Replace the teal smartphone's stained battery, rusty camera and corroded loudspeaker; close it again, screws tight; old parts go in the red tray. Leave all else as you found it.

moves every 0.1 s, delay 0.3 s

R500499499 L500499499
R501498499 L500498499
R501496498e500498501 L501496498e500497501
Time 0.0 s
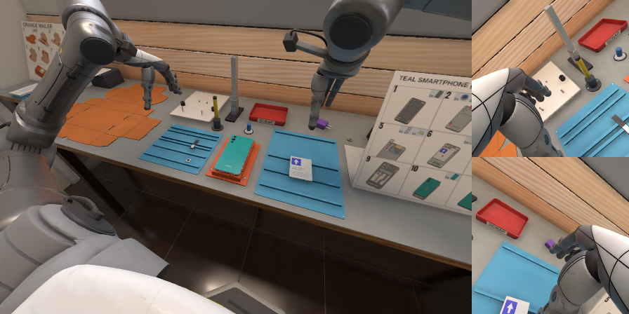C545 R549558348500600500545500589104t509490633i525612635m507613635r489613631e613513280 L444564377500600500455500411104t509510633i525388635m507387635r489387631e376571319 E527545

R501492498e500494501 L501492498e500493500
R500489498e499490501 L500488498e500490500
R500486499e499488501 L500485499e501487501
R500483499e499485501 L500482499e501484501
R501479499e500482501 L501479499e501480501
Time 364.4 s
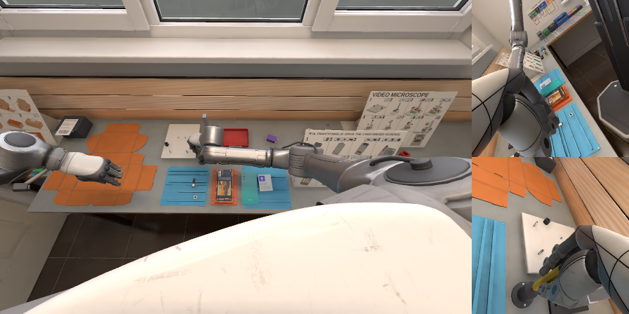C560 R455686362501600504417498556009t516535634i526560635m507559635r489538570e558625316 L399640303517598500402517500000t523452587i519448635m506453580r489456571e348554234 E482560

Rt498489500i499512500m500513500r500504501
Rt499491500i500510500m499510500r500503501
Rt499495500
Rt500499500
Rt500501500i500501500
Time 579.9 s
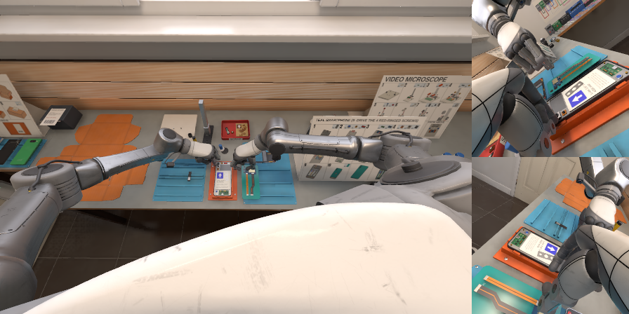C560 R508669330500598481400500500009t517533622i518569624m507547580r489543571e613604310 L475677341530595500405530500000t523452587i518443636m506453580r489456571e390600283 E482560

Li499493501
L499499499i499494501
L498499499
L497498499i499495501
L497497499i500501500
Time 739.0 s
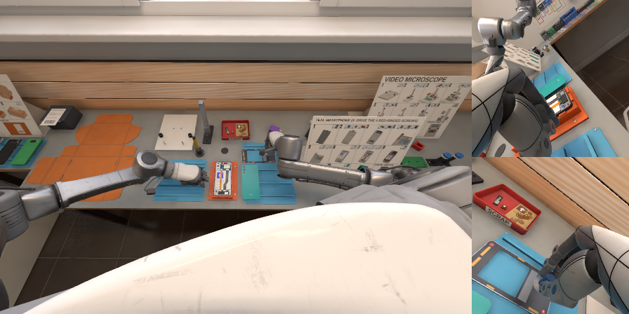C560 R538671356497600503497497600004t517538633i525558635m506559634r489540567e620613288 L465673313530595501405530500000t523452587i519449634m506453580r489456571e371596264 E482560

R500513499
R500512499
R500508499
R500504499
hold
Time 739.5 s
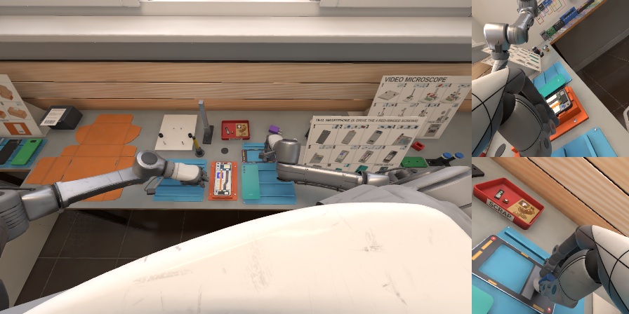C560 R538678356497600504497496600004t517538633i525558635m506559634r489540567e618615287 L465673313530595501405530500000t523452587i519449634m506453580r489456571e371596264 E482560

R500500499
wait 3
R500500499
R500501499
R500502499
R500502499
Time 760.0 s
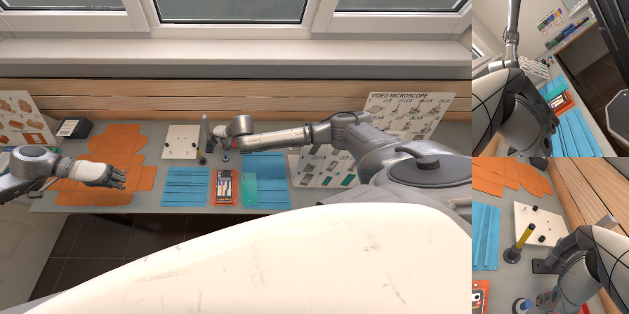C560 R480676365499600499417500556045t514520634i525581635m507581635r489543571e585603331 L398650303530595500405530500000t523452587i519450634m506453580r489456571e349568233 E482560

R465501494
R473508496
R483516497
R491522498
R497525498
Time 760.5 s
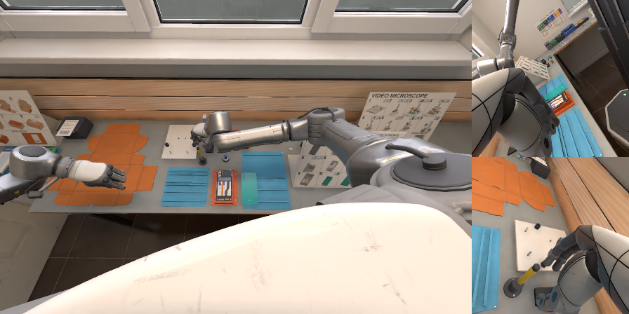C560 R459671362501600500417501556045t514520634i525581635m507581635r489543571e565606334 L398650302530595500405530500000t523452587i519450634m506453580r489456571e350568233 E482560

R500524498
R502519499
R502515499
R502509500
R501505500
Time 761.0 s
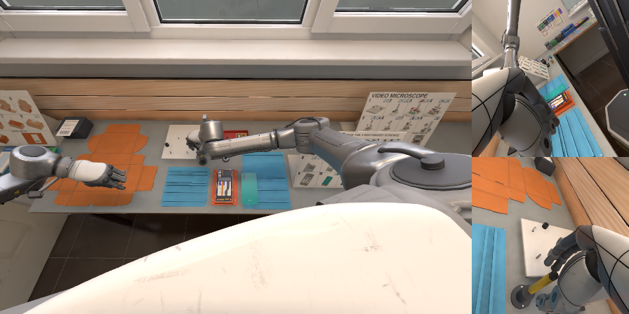C560 R455683361501600499417501556045t514520634i525581635m507581635r489543571e560612330 L398650302530595500405530500000t523452587i519450634m506453580r489456571e349568233 E482560

hold
R501500499
hold
hold
hold
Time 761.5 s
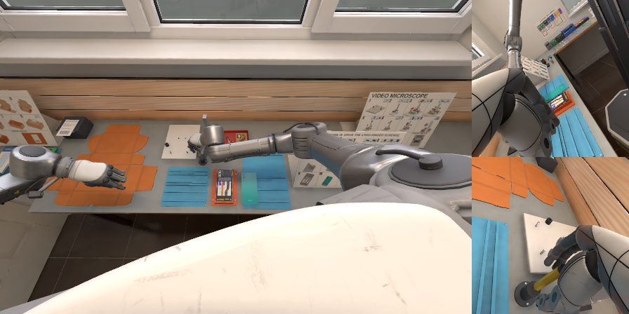C560 R455687362500600500417500556045t514520634i525581635m507581635r489543571e559614328 L398650303530595500405530500000t523452587i519450634m506453580r489456571e349568233 E482560

hold
hold
hold
R502498499
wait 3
R500500500t501505500i500498500m500497500
R500501500t501506500i500496500m500496500
hold
Rt501504500i500496500m500496500
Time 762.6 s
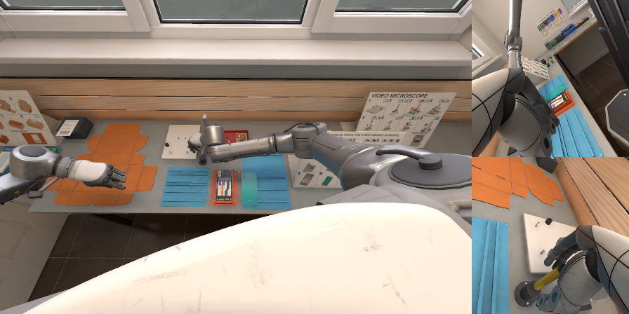C560 R455687362500600500417500556045t514520634i525581635m507581635r489543571e560614328 L398650303530595500405530500000t523452587i519450634m506453580r489456571e349568233 E482560

Rt501504500i500496500m500496500
Ri500496500m500496500
Rt501504500i500496500m500496500
Rt501504500i500496500m500496500
Ri500496500m500496500
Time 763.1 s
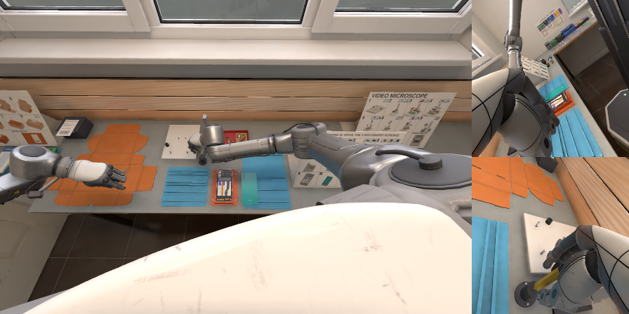C560 R455687362500600500417500556030t515528634i525575635m507575635r489543571e559614328 L398650303530595500405530500000t523452587i519450634m506453580r489456571e349568233 E482560

Rt501503500i500496500m500496500
Rt501503500i500496500m500496500
Rt501504500i500496500m500496500
Rt501504500i500496500m500496500
Rt501504500i500496500m500496500
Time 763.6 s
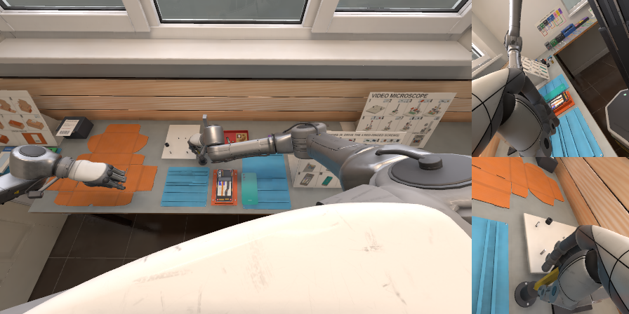C560 R455687362500600500417500556018t516533634i525568635m507568635r489543571e559614328 L398650303530595500405530500000t523452587i519450634m506453580r489456571e349568233 E482560

Rt501504500i500496500m500496500
Rt500499500i500496500m500496500
Rt501509497i499497499m500497498r500500499
Rt502518493i499494497m499494496r500500497
Rt502522492i498493497m499492496
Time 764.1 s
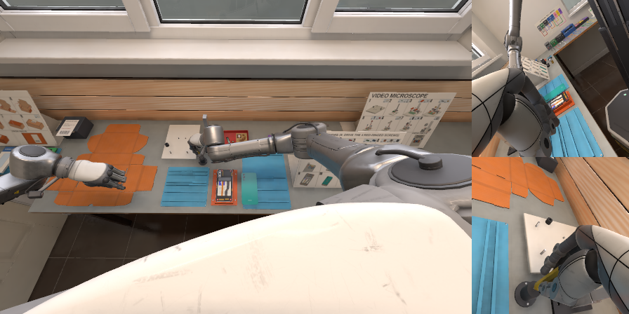C560 R455687362500600500417500556009t516537635i525562635m507563635r489543571e559614328 L398650303530595500405530500000t523452587i519450634m506453580r489456571e349568233 E482560

Rt502522492i499492497m499492496r500500497
Rt504521492m500491496r500496500
R500499500r500496500
hold
Ri498492497r500497502
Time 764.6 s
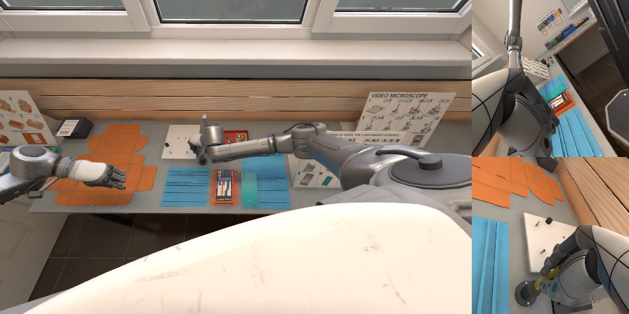C560 R455688362500600500417500556004t517540633i525560634m506562634r489542568e559614328 L398649303530595500405530500000t523452587i519450634m506453580r489456571e349568233 E482560

hold
Ri498493497r500498503
hold
hold
hold
hold
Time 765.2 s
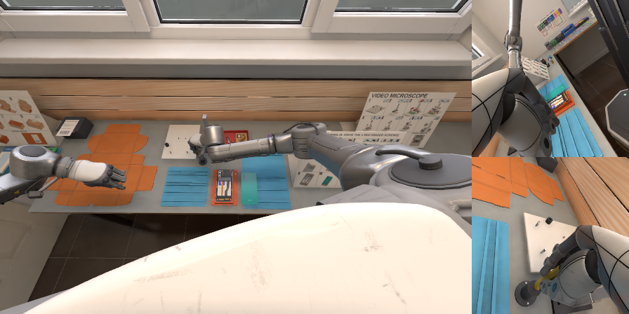C560 R455688362500600500417500556005t517540633i525560634m507562634r489537572e559614328 L398650303530595500405530500000t523452587i519450634m506453580r489456571e349568233 E482560

R500497500
R500494500
R500489500e500493506
R499483500e500490508
R500480500e501490509
R501479500e502490508
R501480500e501491508
R500483500e500492507
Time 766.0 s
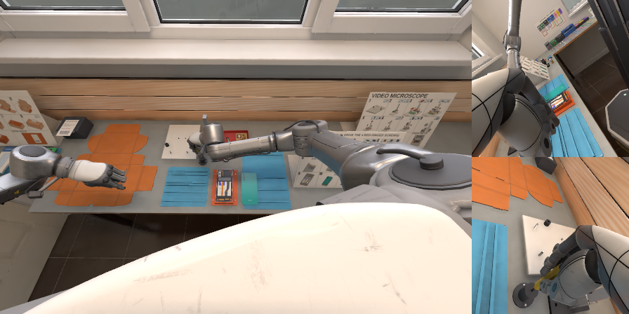C560 R454683362500600500417500556004t517541633i525561634m507562634r489537572e560611331 L398650302530595500405530500000t523452587i519450634m506453580r489456571e349568233 E482560

R501488500e499494505
R501492500e499495503
hold
hold
hold
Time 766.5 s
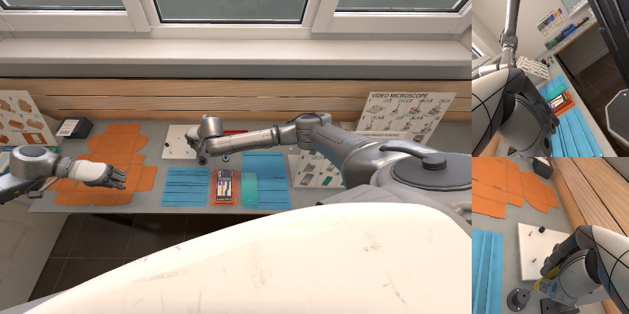C560 R454675362500600500417500556004t517541633i525561634m507562634r489537572e562608333 L398650303530595500405530500000t523452587i519450634m506453580r489456571e349568233 E482560

Re498507495
R501498499e497521483
Re495531473
Re492533468
Re488532467
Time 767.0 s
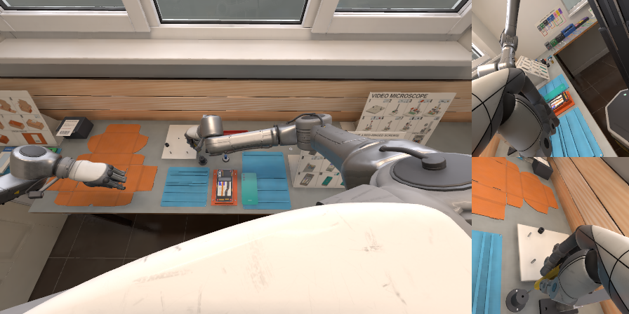C560 R454675362500600500417500556004t517541633i525561634m507562634r489537572e562611330 L398650302530595500405530500000t523452587i519450634m506453580r489456571e349568233 E482560

Re484530465
Re481527465
Re484518475
hold
R501499500
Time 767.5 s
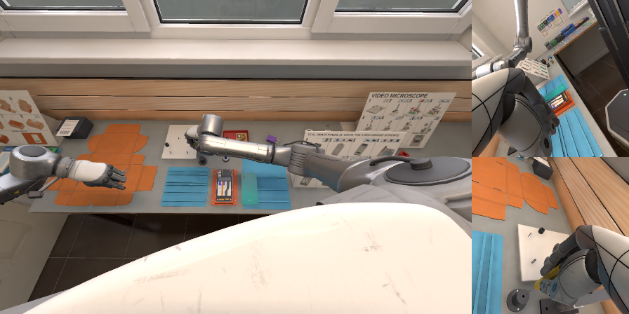C560 R454675362500600499417500556004t517541633i525561634m507562634r489537572e556627313 L398650303530595500405530500000t523452587i519450634m506453580r489456571e349568233 E482560

hold
hold
R503499498500494501500
R505499496500485501500
R509499494500472501500
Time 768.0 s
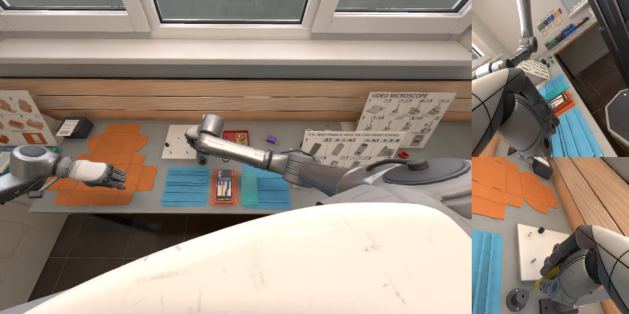C560 R454675362500600500417500556004t517541633i525561634m507562634r489537572e554629310 L398650303530595500405530500000t523452587i519450634m506453580r489456571e349568233 E482560

R513499492500460501500
R515498492500453502500
R516498491499449502500e507456543
R516498491498448502500e492461536
R515497490498448502500e479469528
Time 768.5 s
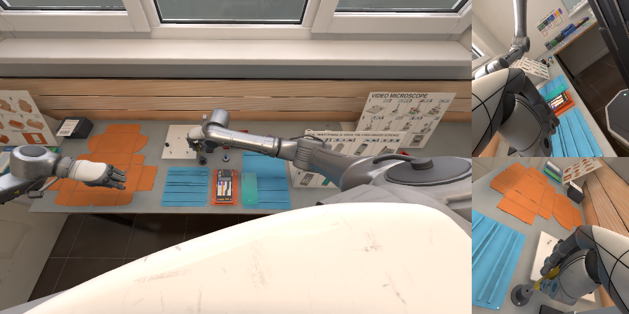C560 R459675359499600501400499504004t517541633i525561634m507562634r489537572e564617324 L398650303530595500405530500000t523452587i519450634m506453580r489456571e349568233 E482560

R515496490498448501500
R515497489498447501500
R515497490498447500500
R514498490499447499500
R514498489499447499500
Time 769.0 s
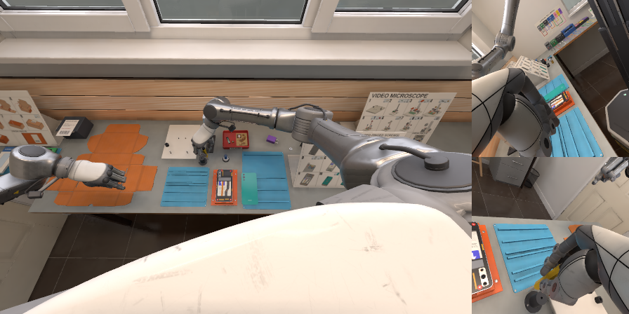C560 R466675354497600499437497422004t517541633i525561634m507562634r489537572e555602337 L398650302530595500405530500000t523452587i519450634m506453580r489456571e349568233 E482560

R515498489499448499500
R516498489500448498500e464487501
R516498490500448498500e470488500
R515497490500447499500e475482504
R514498489500448499500e479473509
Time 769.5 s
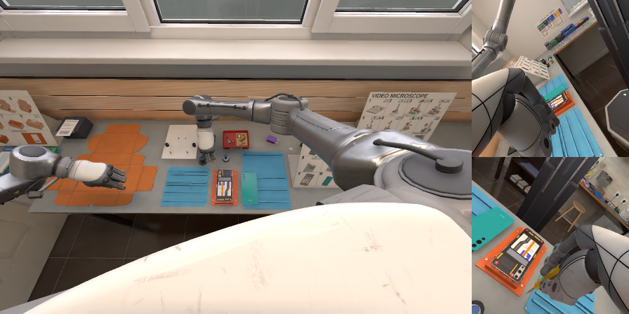C560 R474675349499600497525497403004t517541633i525561634m507562634r489537572e538596339 L399650302530595500405530500000t523452587i519450634m506453580r489456571e350568232 E482560

R515499490500449499500e484474509
R515499491500452499500e486474509
R513501492500462499500e489480506
R510503494501474499500
R506505496500486499500
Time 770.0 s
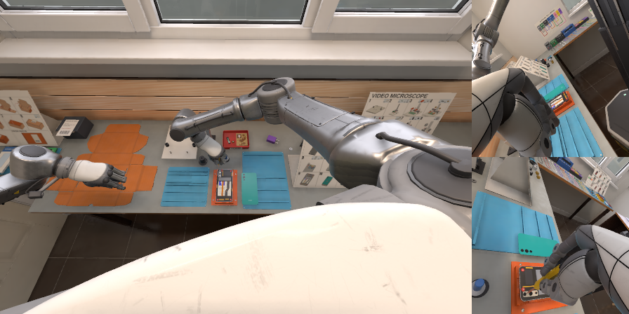C560 R481675345502600498592497462004t517541633i525561634m507562634r489537572e530584344 L399650302530595500405530500000t523452587i519450634m506453580r489456571e350568233 E482560

R503506499
R502505500
R501503499
hold
hold
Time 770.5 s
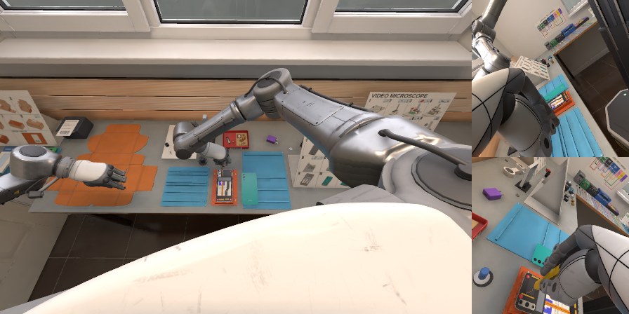C560 R483678344504600499599496486004t517541633i525561634m507562634r489537572e528583344 L399650303530595500405530500000t523452587i519450634m506453580r489456571e350568233 E482560

hold
R500499501500500499500
R498499502
R498501501500500499500
R500503500
R502505499
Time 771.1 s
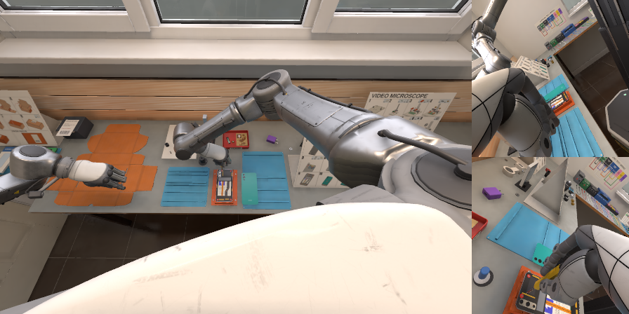C560 R483678344505600499599495486004t517541633i525561634m507562634r489537572e527583343 L399650302530595500405530500000t523452587i519450634m506453580r489456571e349568233 E482560

R502504499
R502502499
hold
hold
hold
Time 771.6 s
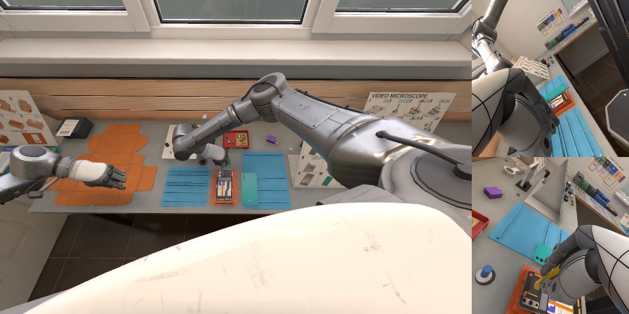C560 R483680344506600499599494486004t517541633i525561634m507562634r489537572e526585343 L399650302530595500405530500000t523452587i519450634m506453580r489456571e350568233 E482560

R501499500
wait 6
R501500499
R501501499
hold
hold
hold
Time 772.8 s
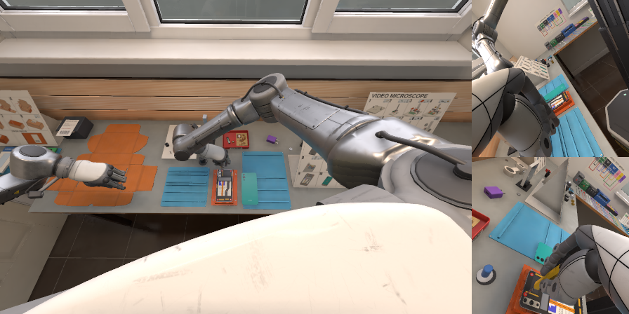C560 R483681344506600499599494486004t517541633i525561634m507562634r489537572e526585342 L399650302530595500405530500000t523452587i519450634m506453580r489456571e350568233 E482560

hold
R501500499
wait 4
R501500500
R501500500500505500500
R501500499500515500500
R502501499500529500500
R502501500500542500500
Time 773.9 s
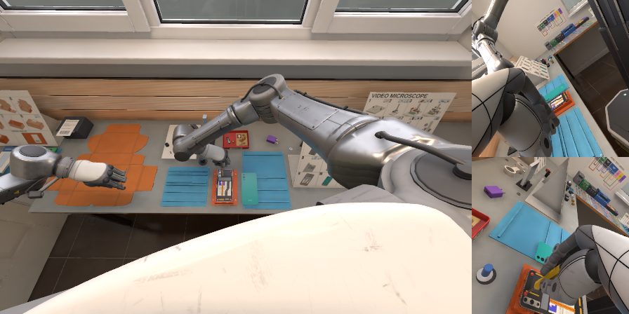C560 R482681344506600499599494485004t517541633i525561634m507562634r489537572e526585342 L399650303530595500405530500000t523452587i519450634m506453580r489456571e350568233 E482560

R502500500500550501500
R503501500500553501500
R503501500500553500500
R503501500500553500500
R502501499500554501500
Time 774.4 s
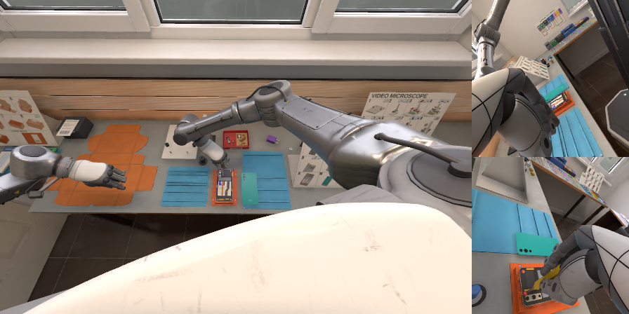C560 R482681344504600496569495428004t517541633i525561634m507562634r489537572e534590342 L399650303530595500405530500000t523452587i519450634m506453580r489456571e350568233 E482560

R503501499500554501500
R503501500500553501500
R503501500501553501500
R503501499501552501500
R503501499501550501500
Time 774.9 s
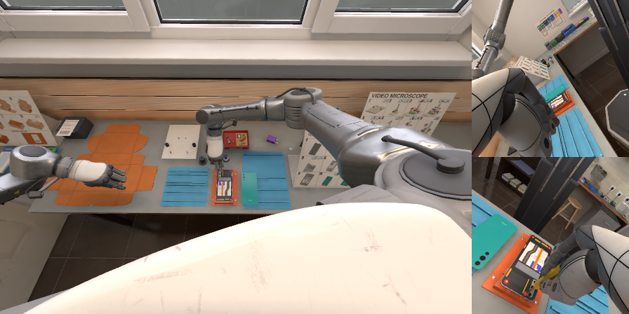C560 R482681344500600495480496402004t517541633i525561634m507562634r489537572e559595342 L399650302530595500405530500000t523452587i519450634m506453580r489456571e349568233 E482560

R502501499501544501500
R501502498501538501500
R501502498501534501500
R502501498501533501500
R502501498501535501500
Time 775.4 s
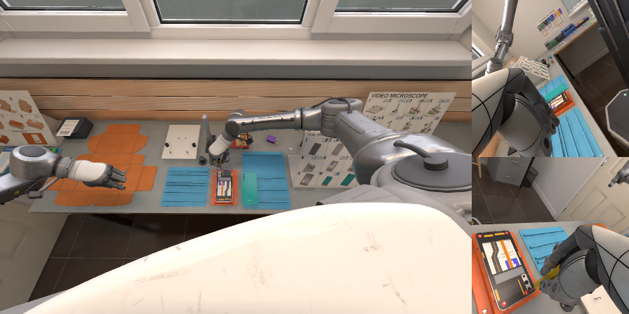C560 R482681345498600498413498452004t517541633i525561634m507562634r489537572e582599335 L398650303530595500405530500000t523452587i519450634m506453580r489456571e349568233 E482560

R501502497501539500500
R501502497501545500500
R501502498501550499500
R501502499501553499500
R501502499501554499500
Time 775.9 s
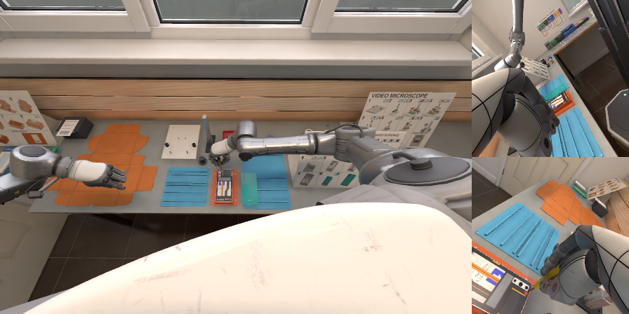C560 R482681344498600500401498515004t517541633i525561634m507562634r489537572e590619313 L398650303530595500405530500000t523452587i519450634m506453580r489456571e349568233 E482560

R501502499501548499500
R501502498501538499500
R501502498501524499500
R502502499501511499500
Rr500499501
